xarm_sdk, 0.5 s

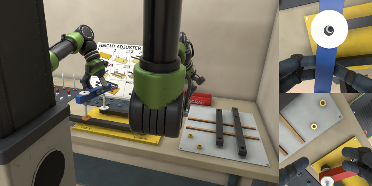R 480 -232 136, -3 2 -100, -86 51 3, 50, tips 0 -34 131, 12 33 133, -12 33 132. L 495 130 125, 2 9 -100, -27 -96 -9, 19, tips 0 18 128, 12 -19 130, -12 -19 130. Base. Camera -315 -298 496, 89 26 -38, 28 -96 2
right.set_servo_cartesian([480.5, -231.8, 136.3, 178.1, 0.4, -120.7])
right.set_gripper_position(339)
right.move_thumb(0.0, -34.5, 131.4)
right.move_index(11.5, 33.0, 132.5)
right.move_middle(-11.5, 32.8, 132.1)
left.set_servo_cartesian([494.6, 129.9, 125.3, -174.8, 0.1, -15.5])
left.set_gripper_position(131)
left.move_thumb(0.0, 17.7, 128.5)
left.move_index(11.5, -18.8, 130.4)
left.move_middle(-11.5, -18.9, 130.1)
base.move(0.0, 0.0, 0.0)

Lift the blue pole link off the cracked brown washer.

right.set_servo_cartesian([480.4, -231.8, 136.3, 178.0, 0.4, -120.8])
right.set_gripper_position(342)
right.move_thumb(0.0, -34.7, 131.4)
right.move_index(11.5, 33.3, 132.6)
right.move_middle(-11.5, 32.9, 132.3)
left.set_servo_cartesian([494.7, 117.3, 132.6, -174.8, 0.2, -15.6])
left.set_gripper_position(34)
left.move_thumb(0.0, 6.8, 122.3)
left.move_index(11.5, -9.0, 125.9)
left.move_middle(-11.5, -9.9, 126.3)
base.move(-0.1, 0.0, 0.0)
